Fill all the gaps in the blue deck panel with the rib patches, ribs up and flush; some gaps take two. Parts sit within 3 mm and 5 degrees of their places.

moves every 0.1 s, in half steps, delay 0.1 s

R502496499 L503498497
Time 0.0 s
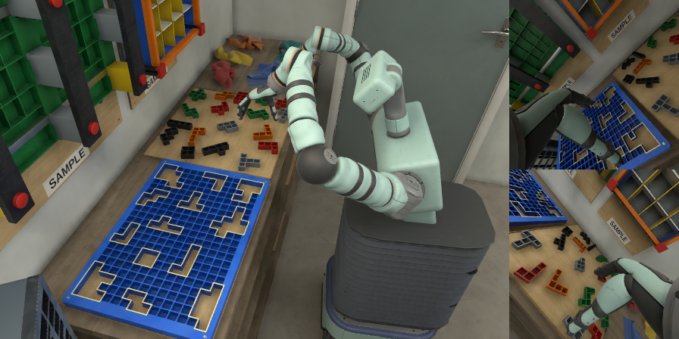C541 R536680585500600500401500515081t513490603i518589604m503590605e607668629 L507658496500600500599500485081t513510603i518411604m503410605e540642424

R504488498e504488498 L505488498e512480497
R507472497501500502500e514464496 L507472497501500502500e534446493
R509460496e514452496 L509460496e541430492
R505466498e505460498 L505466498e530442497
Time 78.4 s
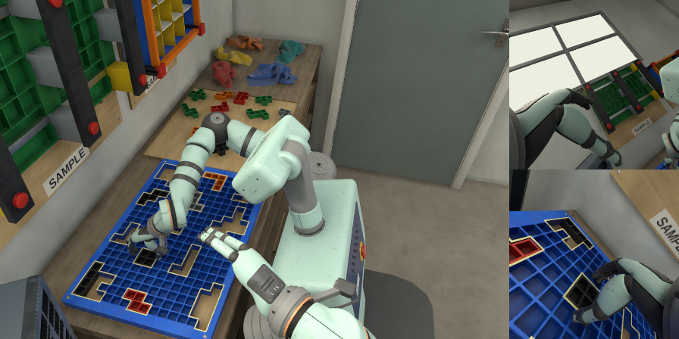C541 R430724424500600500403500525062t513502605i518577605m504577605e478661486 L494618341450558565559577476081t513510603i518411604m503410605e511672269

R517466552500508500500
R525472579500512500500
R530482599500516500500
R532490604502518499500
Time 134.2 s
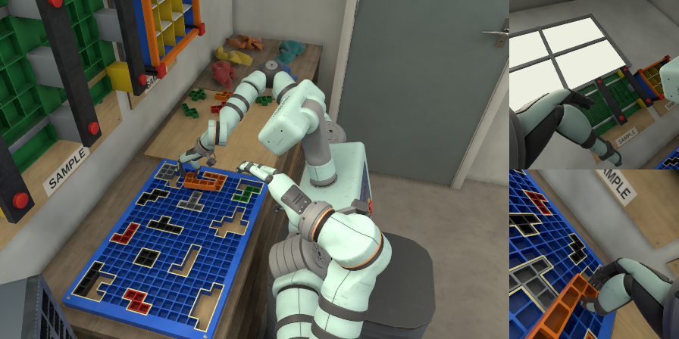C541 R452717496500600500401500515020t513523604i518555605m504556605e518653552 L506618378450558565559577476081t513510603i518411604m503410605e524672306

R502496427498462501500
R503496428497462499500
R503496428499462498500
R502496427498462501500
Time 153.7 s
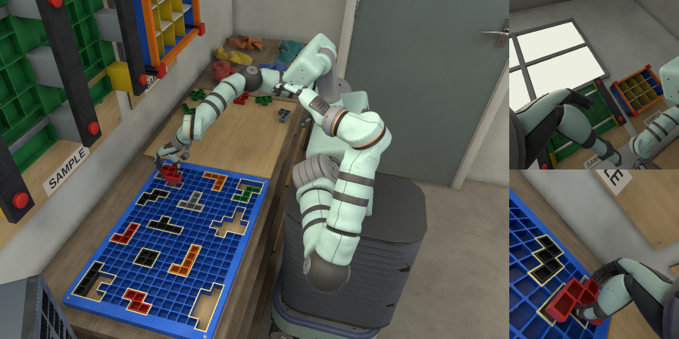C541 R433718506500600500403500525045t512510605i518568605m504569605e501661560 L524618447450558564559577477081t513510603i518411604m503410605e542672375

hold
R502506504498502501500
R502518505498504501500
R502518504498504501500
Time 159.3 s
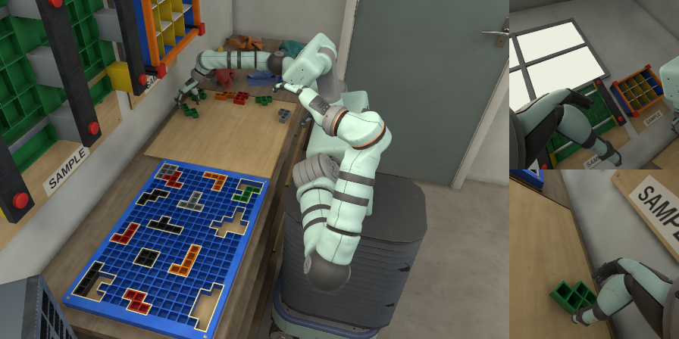C541 R436723618500600500408500462062t513502605i518577605m503576605e529677623 L524618447450558564559577477081t513510603i518411604m503410605e543672375

R506520495500502500500
R504518498t500502500i500497500m500497500
R503514501t500504500i500495500m500495500
R503508501m500495500
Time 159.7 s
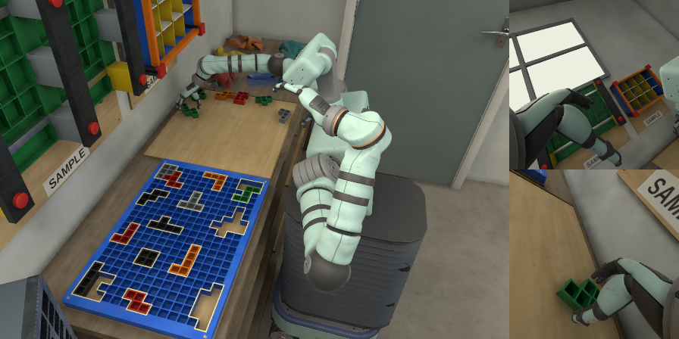C541 R437729617500600500407500463058t513503605i518574605m503574605e530680624 L524618447450558564559577477081t513510603i518411604m503410605e543672375

R502504499t500504500i500495500m500495500
Rt500504500i500495500m500495500
Ri500495500m500495500
Rt500504500i500495500m500495500
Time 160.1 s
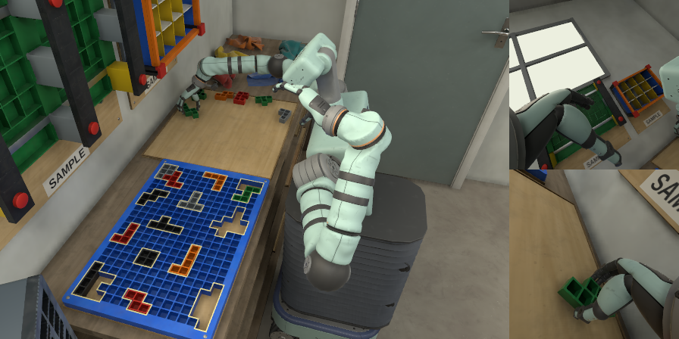C541 R436730617500600500407500463048t513507605i518568605m503568605e530680623 L524618447450558564559577477081t513510603i518411604m503410605e543672375

Rt500499500i499500500m500499500
Rt500506500i500497500m500499500
Rt500513499i500493499m500497499
Rt501518498i500490499m500495499
R502494499
R502486499t501517498i500488499m500493499
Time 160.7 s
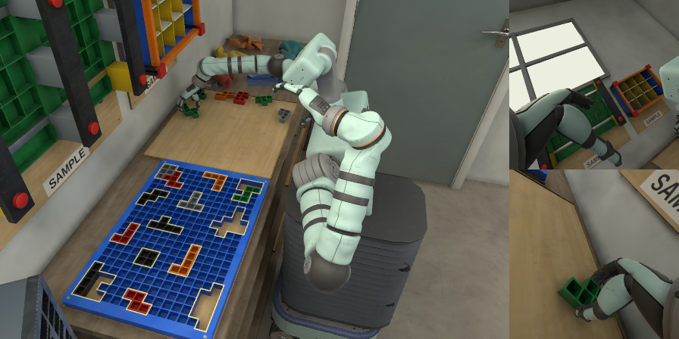C541 R436730617500600500407500463046t513509605i518567605m503567605e530680623 L524618447450558564559577477081t513510603i518411604m503410605e543672375

R503478501i500488498
R503464501
R505454496
R511458475500504500500
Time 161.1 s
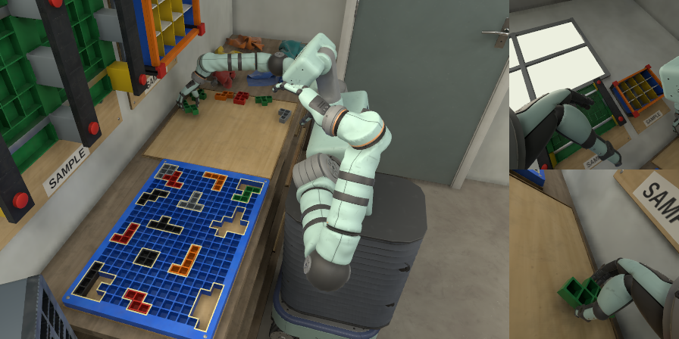C541 R437723617500600500407500463045t513509605i518566605m503567605e530677624 L524618447450558564559577477081t513510603i518411604m503410605e543672375

R520466451500508500500
R529474428500510500500e523464512
R535486409500512500500
R538492401500514500500
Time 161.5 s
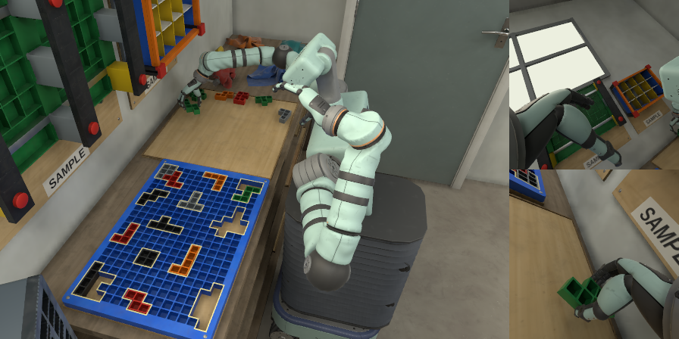C541 R441718605500600500405500469045t513509605i518566605m503567605e534672626 L524618447450558564559577476081t513510603i518411604m503410605e543672375

R538496401497514499500
R537496402497516499500
R537496402499516498500
R538498401499514498500
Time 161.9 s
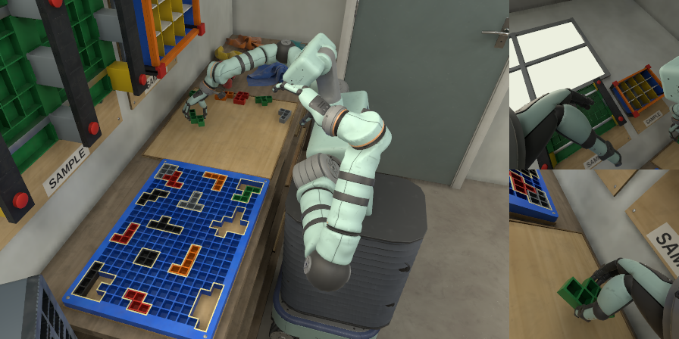C541 R449718583500600500402500480045t513509605i518566605m503567605e535666626 L524618447450558564559577477081t513510603i518411604m503410605e543672375

R538498401498514501500
R537496402498516501500
R537496402499516498500
R538496401499516498500
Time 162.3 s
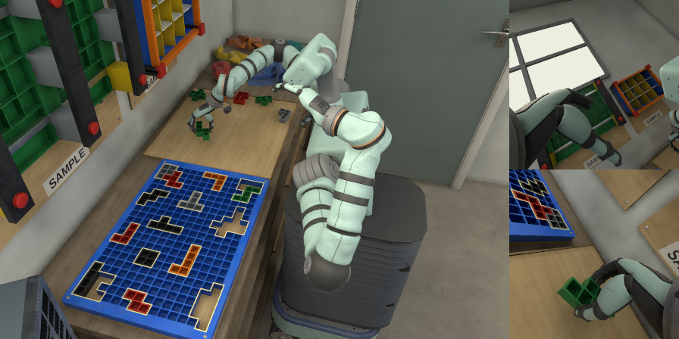C541 R457718558500600500400500493045t513509605i518566605m503567605e526662618 L524618447450558564559577477081t513510603i518411604m503410605e543672375

R538496401497514499500
R537496402498514501500
R537498404500516500500e448472420
R537496404499516498500e452468410
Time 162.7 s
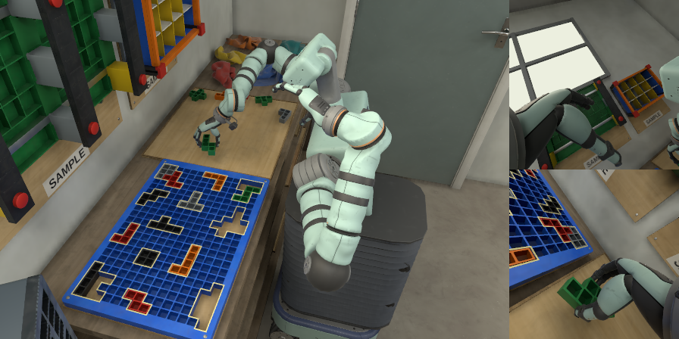C541 R465718536500600500400500504045t513509605i518566605m503567605e515657603 L524618447450558564559577477081t513510603i518411604m503410605e543672375

R537496402499516498500
R538498401498514501500
R537496404498514501500
R537496404500516500500
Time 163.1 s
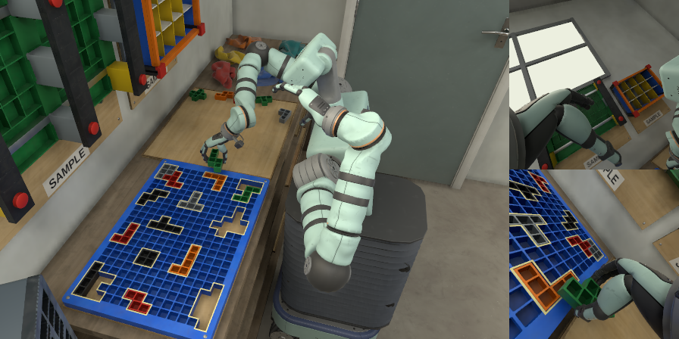C541 R472718514500600500401500516045t513509605i518566605m503567605e507650581 L524618447450558564559577477081t513510603i518411604m503410605e543672375

R538496406500514500500
R531496420498512501500
R525496438498510501500
R517496461
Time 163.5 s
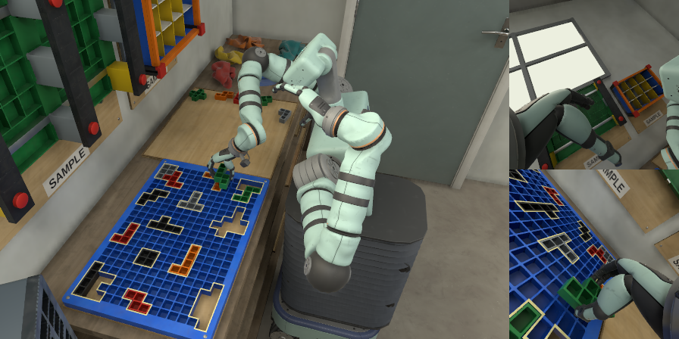C541 R478718497500600500403500525045t513509605i518566605m503567605e506646563 L524618447450558564559577477081t513510603i518411604m503410605e543672375

R511496480498502501500
R506498493
hold
hold
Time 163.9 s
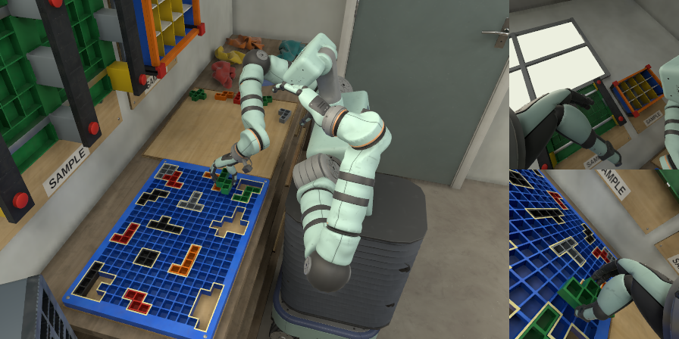C541 R480718492500600500404500526045t513509605i518566605m503567605e506645556 L524618447450558564559577477081t513510603i518411604m503410605e543672375

hold
R503496501
hold
R502496504
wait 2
R503496501500502500500
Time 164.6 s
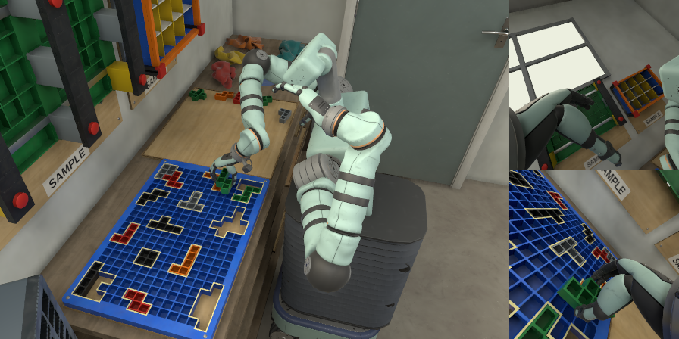C541 R480718493500600500404500526045t513509605i518566605m503567605e506645556 L524618447450558564559577477081t513510603i518411604m503410605e543672375

hold
B499501500
B495507500
B487518500
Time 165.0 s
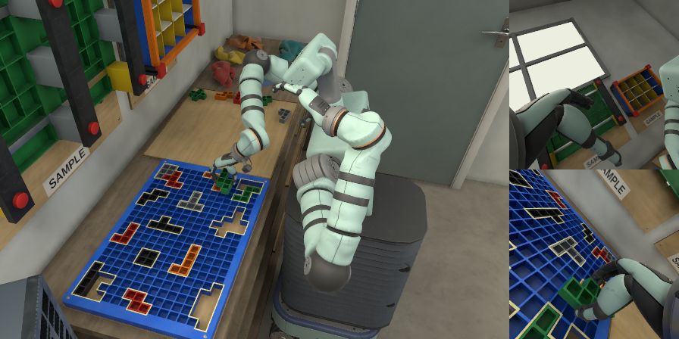C541 R480718492500600499404500527045t513509605i518566605m503567605e507645554 L524618447450558564559577476081t513510603i518411604m503410605e543672374

B478530500
B472540500
R507496490 B469544500
B468544500
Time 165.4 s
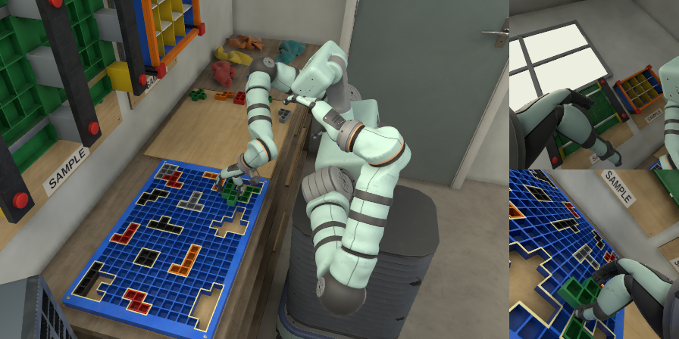C541 R487717476500600499404500527045t513509605i518566605m503567605e512645541 L531618430449558564559578477081t513510603i518411604m503410605e548672361

B472539501
B478530501
B486519500
hold
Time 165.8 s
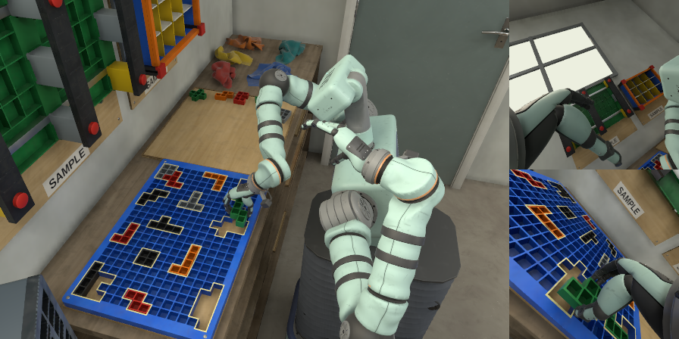C541 R494718456500600500404500527045t513509605i518566605m503567605e520645521 L538619410450557564559578477081t513510603i518411604m503410605e556671339

hold
hold
hold
hold
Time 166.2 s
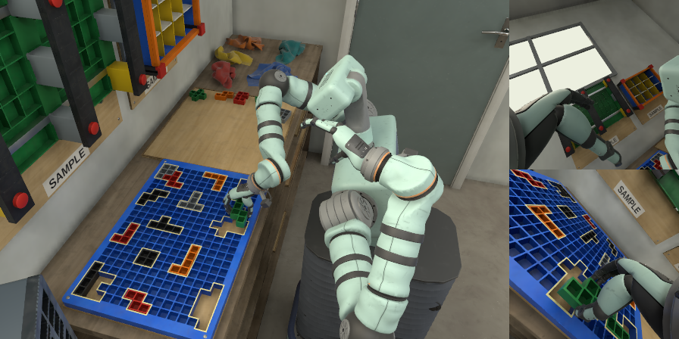C541 R493718458500600499404500527045t513509605i518566605m503567605e520645520 L537618412450558564559577476081t513510603i518411604m503410605e556671339

hold
hold
hold
hold
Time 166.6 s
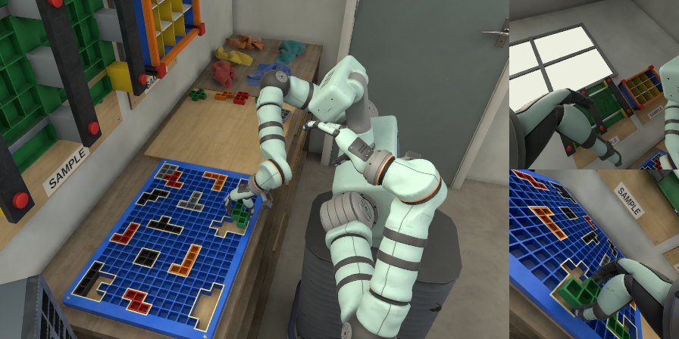C541 R494718457500600500404500527045t513509605i518566605m503567605e520645520 L538618411450558564559577477081t513510603i518411604m503410605e556672339

hold
hold
hold
hold
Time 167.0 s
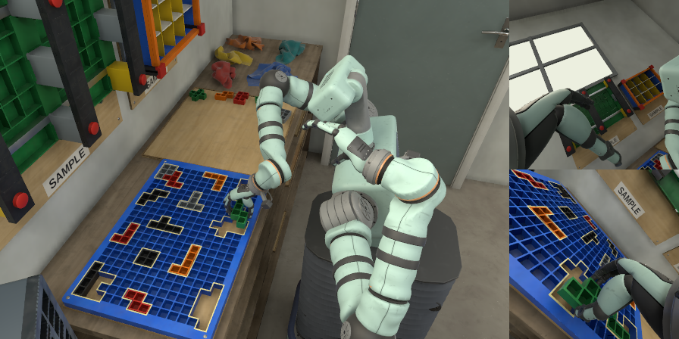C541 R494718457500600500404500527045t513509605i518566605m503567605e520645520 L537618411450558564559577477081t513510603i518411604m503410605e556672339

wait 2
R499510503504500498500
R496524502506500499500
R498520501
R501510502
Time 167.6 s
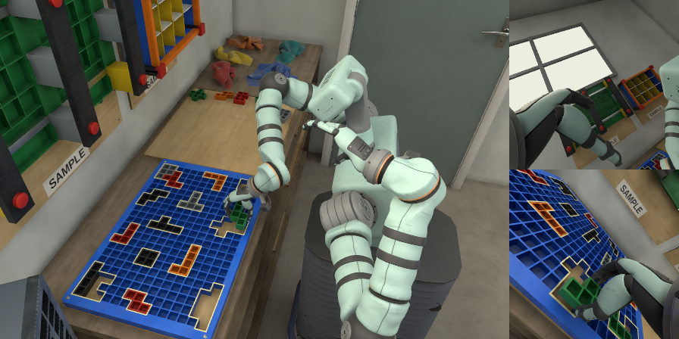C541 R493721457500600502404500527045t513509605i518566605m503567605e519647518 L537618411450558564559577477081t513510603i518411604m503410605e556672339

R501508502500502500500
R503510501
R503510501
R503508501t501513499i499492499m500495499
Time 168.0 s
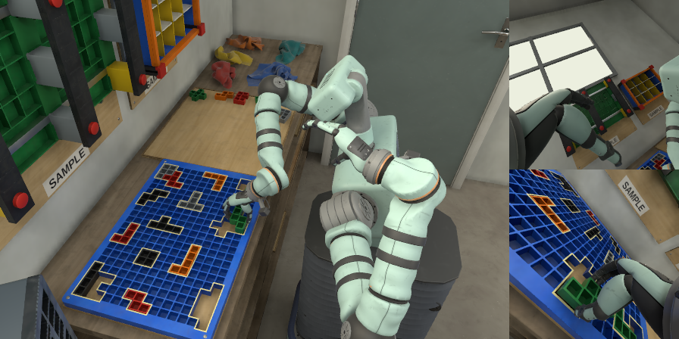C541 R493724457501600503404500528045t513509605i518566605m503567605e518648517 L537618411450558564559577477081t513510603i518411604m503410605e556672339

R501506502t500505500i500497500m500498500
Rt500499500i500501500m500501500
R503498503t500499500i500501500m500502500
Rt500499500i500502500m500502500
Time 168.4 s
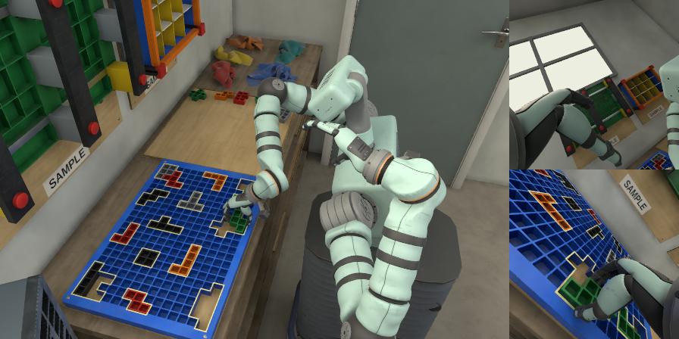C541 R492726457501600503404500528047t513507605i518567605m503567606e518650517 L537618411450558564559577477081t513510603i518411604m503410605e556672339

Rt500498500i500502500m500503500
Rt500495500i500507500m500507500
Rt499495500i500508500m500508500
Rt499497500
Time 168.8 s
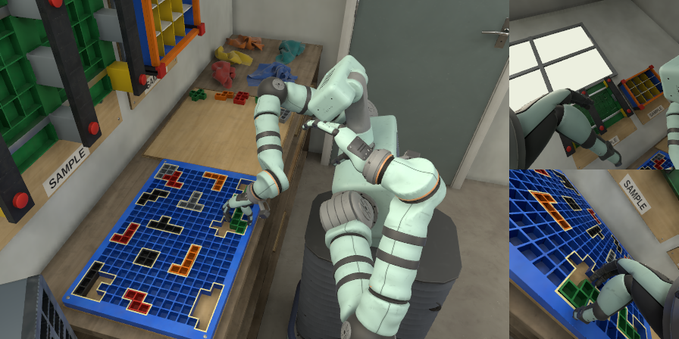C541 R493726457500600503404500528054t513504605i518571606m503571605e518649517 L537618411450558564559577477081t513510603i518411604m503410605e556672339

hold
hold
R503488501
R502476505t500501500
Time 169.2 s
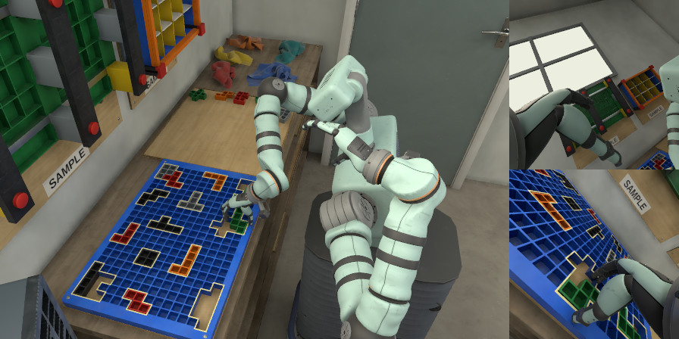C541 R493726457500600503404500528063t513501605i518576605m503577605e518650517 L537618411450558564559577477081t513510603i518411604m503410605e556672339

R502468528
R500466553
R500472581
R498482602e507496602
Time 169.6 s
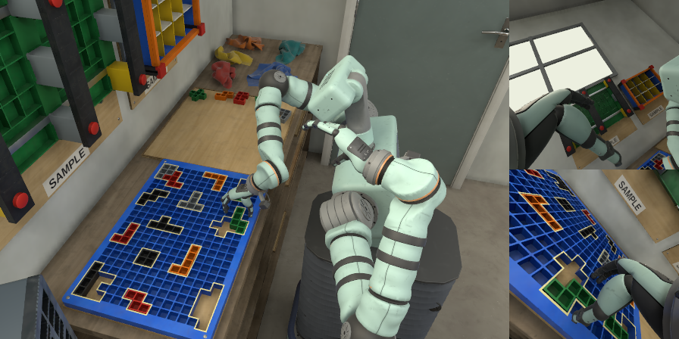C541 R492720463500600502404500528062t513502605i518576605m503577605e519645524 L537618411450558564559577477081t513510603i518411604m503410605e556672339

R498490611e511508611
R498496611500500500500e522506611
R499496608e531508607
R500498610
